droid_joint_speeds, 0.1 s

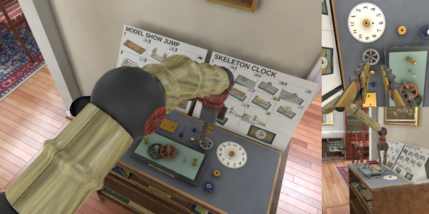R joints 13 40 25 62 0 52 79, 744 -157 119, 1 0 -100, -100 2 -1, 27. Torso joints 259. Base. Camera 200 -225 895, 58 27 -77, 44 -90 1

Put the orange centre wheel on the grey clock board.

[-0.17, -0.54, 0.18, 0.53, 0.00, -0.17, 0.17, 0.79, 0.000, 0.000, 0.000, 0.00]
